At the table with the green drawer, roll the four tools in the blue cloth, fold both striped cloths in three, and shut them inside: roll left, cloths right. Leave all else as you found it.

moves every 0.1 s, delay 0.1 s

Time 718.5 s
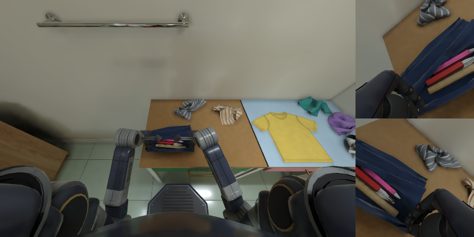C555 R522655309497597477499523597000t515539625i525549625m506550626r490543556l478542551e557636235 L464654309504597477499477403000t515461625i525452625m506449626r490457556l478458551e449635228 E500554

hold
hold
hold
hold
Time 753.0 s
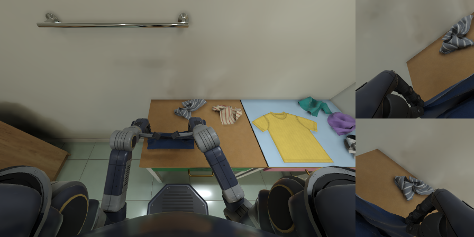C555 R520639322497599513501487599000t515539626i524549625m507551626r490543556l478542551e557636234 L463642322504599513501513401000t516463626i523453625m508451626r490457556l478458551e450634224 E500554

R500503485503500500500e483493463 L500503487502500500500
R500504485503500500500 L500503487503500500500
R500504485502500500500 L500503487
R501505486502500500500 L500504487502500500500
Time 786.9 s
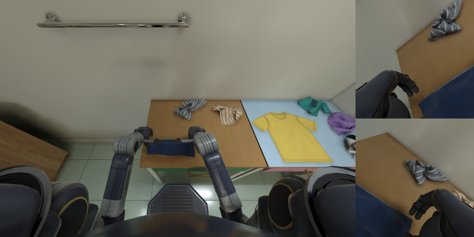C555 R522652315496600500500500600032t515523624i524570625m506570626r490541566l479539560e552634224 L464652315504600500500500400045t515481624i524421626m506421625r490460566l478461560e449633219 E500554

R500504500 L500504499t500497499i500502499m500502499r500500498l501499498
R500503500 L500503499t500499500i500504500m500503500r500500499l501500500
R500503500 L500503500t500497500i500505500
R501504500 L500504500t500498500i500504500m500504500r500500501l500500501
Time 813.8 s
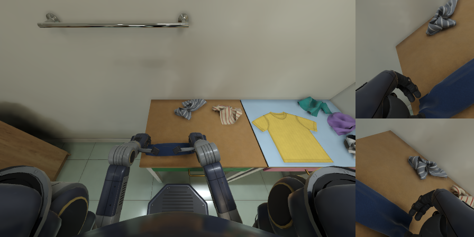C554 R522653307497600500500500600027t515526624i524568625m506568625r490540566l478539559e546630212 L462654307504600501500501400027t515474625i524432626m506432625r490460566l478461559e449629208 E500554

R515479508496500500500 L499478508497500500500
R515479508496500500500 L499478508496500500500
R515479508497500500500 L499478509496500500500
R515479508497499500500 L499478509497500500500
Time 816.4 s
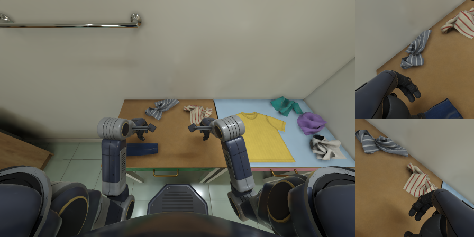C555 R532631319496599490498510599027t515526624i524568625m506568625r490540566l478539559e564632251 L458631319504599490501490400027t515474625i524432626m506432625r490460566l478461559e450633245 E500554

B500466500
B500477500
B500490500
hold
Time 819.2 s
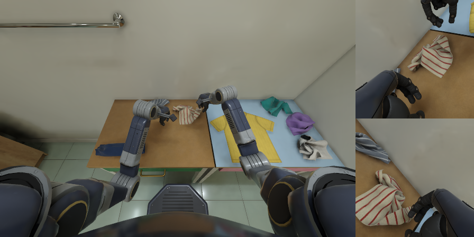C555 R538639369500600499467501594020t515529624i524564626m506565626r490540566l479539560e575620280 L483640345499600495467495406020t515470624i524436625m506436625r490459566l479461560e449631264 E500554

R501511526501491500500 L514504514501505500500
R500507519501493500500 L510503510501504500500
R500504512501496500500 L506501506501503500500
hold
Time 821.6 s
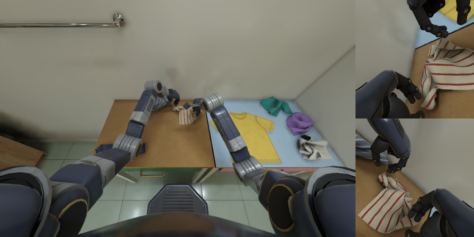C555 R528642361499600500489500599020t515529624i524564626m506565626r490540566l479539560e569625275 L492650386492599513416500446020t515470624i524436625m506436625r490459566l479461560e451613296 E500554

R498499496 L501502503
hold
hold
hold
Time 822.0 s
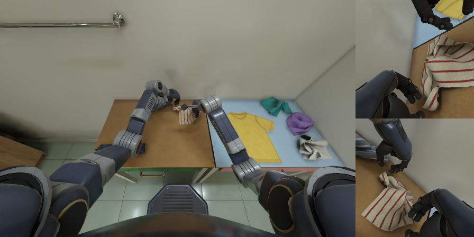C555 R527642359500600500491500600020t515529624i524564626m506565626r490540566l479539560e568625274 L493651388491599515413500450020t515470624i524436625m506436625r490459566l479461560e451611297 E500554

L500501499
L500504499
L500506499
L499508499
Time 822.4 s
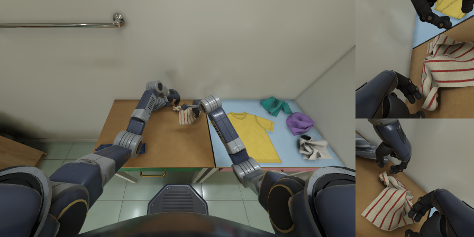C555 R527642359500600500491500600020t515529624i524564626m506565626r490540566l479539560e568625274 L493653388491599515413500450020t515470624i524436625m506436625r490459566l479461560e451611297 E500554

L499509499
L500508499
L500508500
L499508500
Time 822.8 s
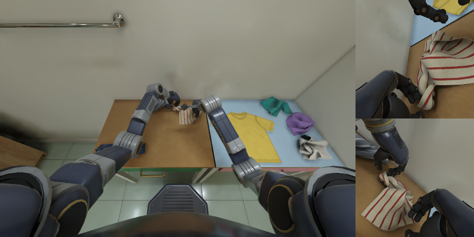C555 R527642359500600500491500600020t515529624i524564626m506565626r490540566l479539560e568625274 L493657389491599515413500450020t515470624i524436625m506436625r490459566l479461560e451612297 E500554

L499506499
L500504499
L500502499
hold
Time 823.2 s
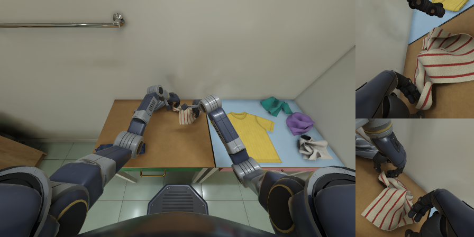C555 R527642359500600500491500600020t515529624i524564626m506565626r490540566l479539560e568625274 L492660389491599515413500450020t515470624i524436625m506436625r490459566l479461560e452612297 E500554

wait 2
Lt500496500i500505500m500505500
hold
Li500505500m500505500
Lt500497500i500505500m500505500
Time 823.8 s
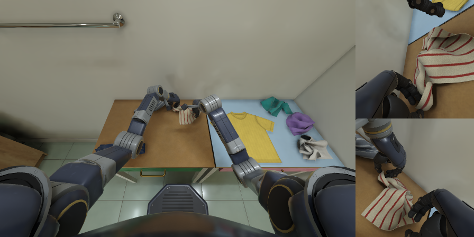C555 R527642359500600500491500600020t515529624i524564626m506565626r490540566l479539560e568625274 L492660389491599515413500450012t515467624i524440625m506440625r490459566l479461560e452612297 E500554

Lt500497500i500505500m500505500
Lt500497500i500506500m500505500
Lt500497500i500506500m500505500
Lt500497500i500506499m500505500
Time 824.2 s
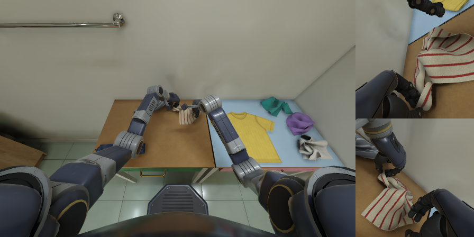C555 R527642359500600500491500600020t515529624i524564626m506565626r490540566l479539560e568625274 L492660389491599515413500450003t515464624i524447626m507446625r490459566l479461560e452612297 E500554

Lt500497501i500506499m500505500
Lt500496500m500506500
Lt500494500
Li499501500m499503498
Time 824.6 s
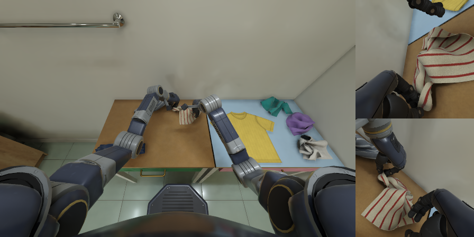C555 R527642359500600500491500600020t515529624i524564626m506565626r490540566l479539560e568625274 L492660389491599515413500450000t516464625i525451625m507450627r490459566l479461560e452612297 E500554

Lt500490497i498503499m499505497r500500499l500500499
Lt500485495i497507498m499508496r500500497l500500497
Lt500484494
Lt500484495r500500497l501500497
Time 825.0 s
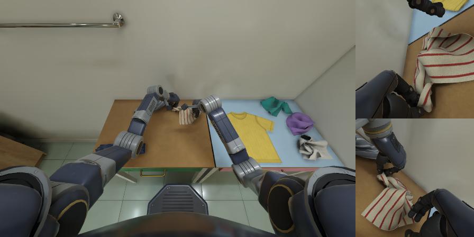C555 R527642359500600500491500600020t515529624i524564626m506565626r490540566l479539560e568625274 L492660389491599515413500450000t515461625i524451625m506454625r490459564l479461558e452612297 E500554

Lr500500497l501499498
Lr500500497l501499498
Lr500500497l500500498
Lr500500497l500500498
Ll500500498
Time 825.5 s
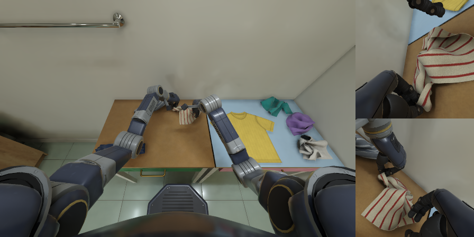C555 R527642359500600500491500600020t515529624i524564626m506565626r490540566l479539560e568625274 L492660389491599515413500450000t516460625i524451625m506455624r490460560l479460554e452612297 E500554

Lr500499497l500499498
Ll500499498
hold
Lr499499499l500499499
hold
Lr499498499
hold
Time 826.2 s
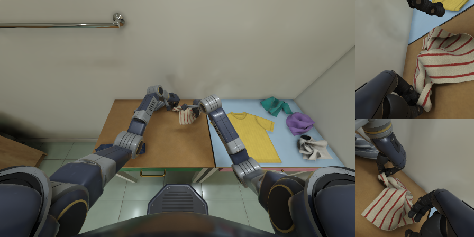C555 R527642359500600500491500600020t515529624i524564626m506565626r490540566l479539560e568625274 L492660389491599515413500450000t516460625i524451625m506455624r490457556l478458551e452612297 E500554

hold
L499497498
L499495498
L498493498
L498490497
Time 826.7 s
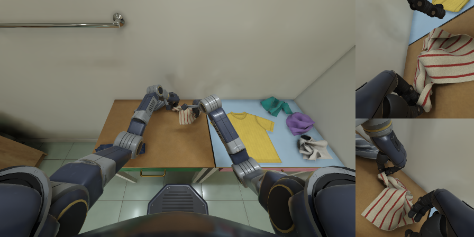C555 R527642359500600500491500600020t515529624i524564626m506565626r490540566l479539560e568625274 L492659389491599515413500450000t516460625i524451625m506455624r490457556l478458551e451612297 E500554

L498490497
L498490497
L496491496500499500500
L495492495
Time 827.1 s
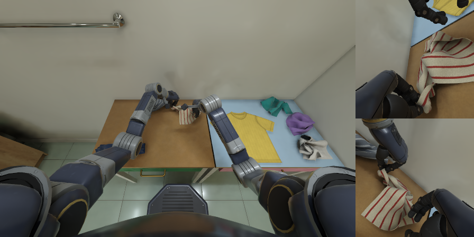C555 R527642360500600500491500600020t515529624i524564626m506565626r490540566l479539560e568625274 L491654388491598515414500450000t516460625i524451625m506455624r490457556l478458551e451612296 E500554

L494493494499498499500
L494493494
L494493494499498500500
L495493495499498500500
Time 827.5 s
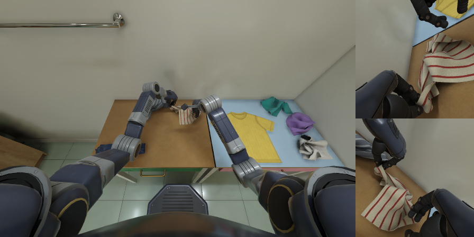C555 R527642360500600500491500600020t515529624i524564626m506565626r490540566l479539560e568625274 L489652386492599514415500447000t516460625i524451625m506455624r490457556l478458551e449614294 E500554

L495493494499498499500
L494493495499498499500
L495494496499498500500
L497496497
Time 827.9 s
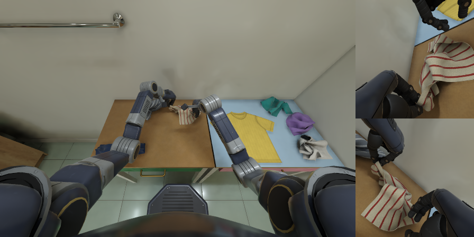C555 R527642360500600500491500600020t515529624i524564626m506565626r490540566l479539560e568625274 L486649384492599512417500445000t516460625i524451625m506455624r490457556l478458551e448615293 E500554

L498498497
L499499498
hold
hold
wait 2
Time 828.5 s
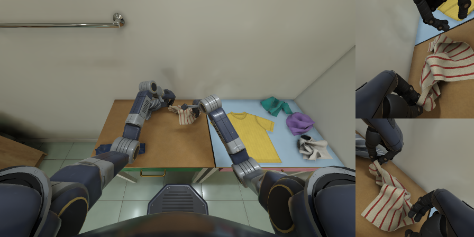C555 R527642360500600500491500600020t515529624i524564626m506565626r490540566l479539560e568625274 L486648383492599512417500444000t516460625i524451625m506455624r490457556l478458551e448616293 E500554

R497501498 L499498497
R494502498 L497498495499499499500
R490504498 L494498493
R486506497 L493497491499499499500
R485507497 L492496489499498499500
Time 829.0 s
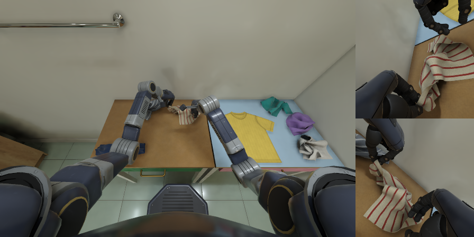C555 R525643359500600500492500600020t515529624i524564626m506565626r490540566l479539560e567625274 L485648382493599511417500443000t516460625i524451625m506455624r490457556l478458551e447617292 E500554

R486507497 L492496489499498499500
R486507497 L492497490498498499500
R486507497 L492497490
R485507497 L492496490499499499500
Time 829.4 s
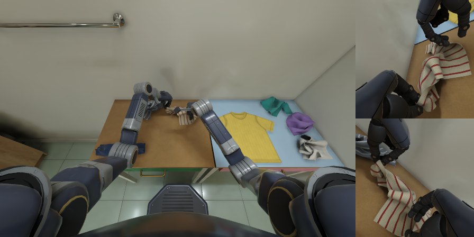C555 R518647358500600500491500600020t515529624i524564626m506565626r490540566l479539560e565626275 L481646377494599509419500441000t516460625i524451625m506455624r490457556l478458551e446619288 E500554

R485507497 L492496489499498499500
R486507497 L492496490498498499500
R487507497 L493497490
R490505498 L495498492499499500500
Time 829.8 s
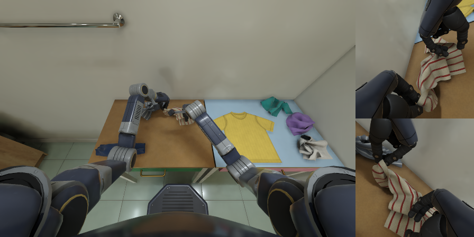C555 R512650357500600500491500600020t515529624i524564626m506565626r490540566l479539560e563626275 L477645373495600507421500439000t516459625i524450625m506456624r490457556l478458551e445621285 E500554

R493503499 L496498495
R497501499
L500499498
hold
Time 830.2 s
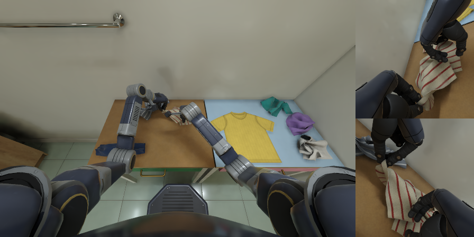C555 R508652357500600500491500600020t515529624i524564626m506565626r490540566l479539560e562626276 L476644371495600506421500438000t516459625i524450626m506456624r490457556l478458551e444622284 E500554

hold
L500497500
L500494500
L500490500500499499500
L500487501
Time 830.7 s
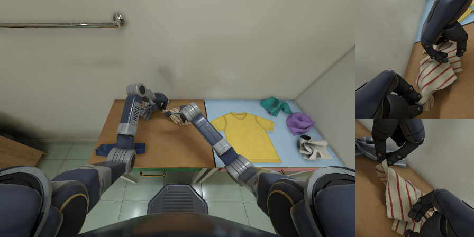C555 R508652357500600500491500600020t515529624i524564626m506565626r490540566l479539560e562626276 L476643371495600505421500438000t516459625i524450626m506456624r490457556l478458551e444622285 E500554

L500485502500499500500
L500485502499499500500
L500486501
L500485501500499499500
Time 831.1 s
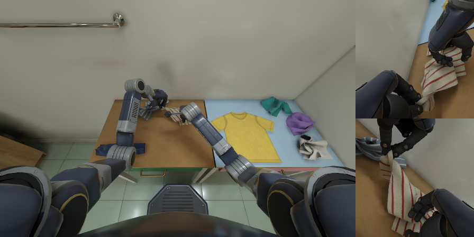C555 R508652357500600500491500600020t515529624i524564626m506565626r490540566l479539560e562626276 L476637372496600505422500437000t516459625i524450626m506456624r490457556l478458551e444620287 E500554

L500485501
L500486502500499500500
L500489501
L501493500
